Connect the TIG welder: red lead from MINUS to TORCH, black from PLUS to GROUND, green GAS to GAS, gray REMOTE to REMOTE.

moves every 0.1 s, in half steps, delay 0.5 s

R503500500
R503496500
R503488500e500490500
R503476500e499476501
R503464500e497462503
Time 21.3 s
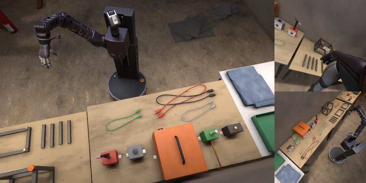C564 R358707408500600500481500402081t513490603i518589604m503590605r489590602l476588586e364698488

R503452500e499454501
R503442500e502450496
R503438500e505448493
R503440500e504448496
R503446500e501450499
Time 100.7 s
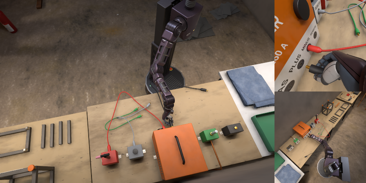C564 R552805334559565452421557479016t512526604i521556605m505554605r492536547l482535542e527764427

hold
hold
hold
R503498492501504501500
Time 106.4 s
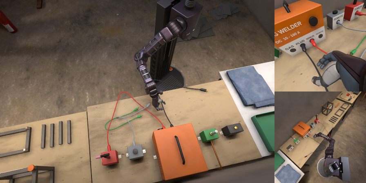C564 R537791365575566496458544421030t513518605i520561605m505561605r492534555l482533550e497756449

R478510578457494503500e546518615
R489508545474498501500e539518565
Re524514527
R504502502497498500500
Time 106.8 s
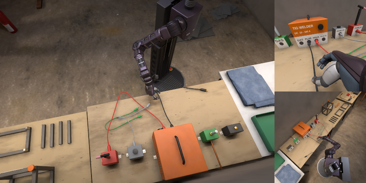C564 R530792388568573488472510405030t513518605i520561605m505561605r492534555l482533550e494760478

hold
R503500500
hold
B501502500
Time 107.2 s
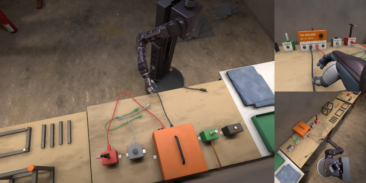C564 R525793401566570472475485404030t513518605i520561605m505561605r492534555l482533550e501763502

B505509500
B511519500
B518531500
B523540500
B527548499
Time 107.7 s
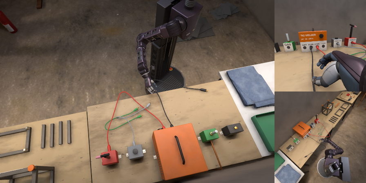C564 R525794401567569473476485404030t513518605i520561605m505561605r492534555l482533550e502763502

B531554499
B533558499
B534560500
B534560500
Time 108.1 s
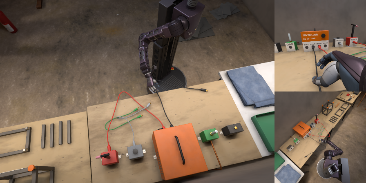C564 R532794402567569473476486404030t513518605i520561605m505561605r492534555l482533550e509763503

B534560499
B532555499
B529549499
B524542500
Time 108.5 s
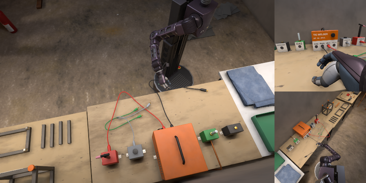C564 R557794408567569473476485404030t513518605i520561605m505561605r492534555l482533550e533763509

B519534500
B513524500
B508513500
hold
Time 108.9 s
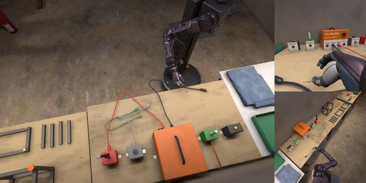C564 R587793414567569472476485404030t513518605i520561605m505561605r492534555l482533550e566763515

hold
hold
hold
hold
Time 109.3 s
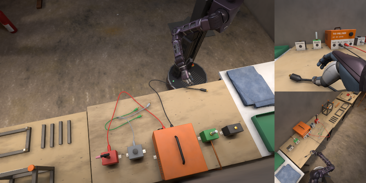C564 R602793417566569472475485404030t513518605i520561605m505561605r492534555l482533550e578763518

hold
hold
hold
hold
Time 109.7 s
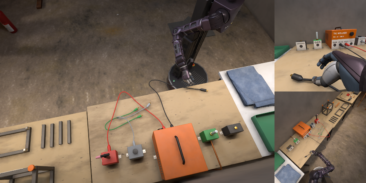C564 R601794417567569473475486404030t513518605i520561605m505561605r492534555l482533550e578763518

hold
R514510495
R529520490
R542532484
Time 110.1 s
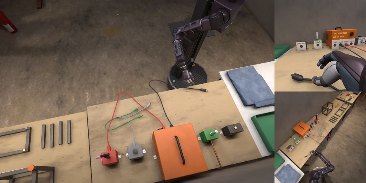C564 R601794417567569472476485404030t513518605i520561605m505561605r492534555l482533550e578763518

R548536482
R544534483
R536526487
R523516493
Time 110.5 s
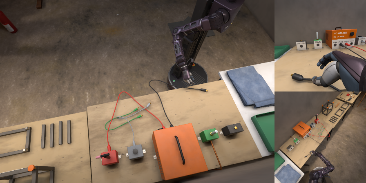C564 R602795417567569473476486404030t513518605i520561605m505561605r492534555l482533550e578763518

hold
hold
hold
hold
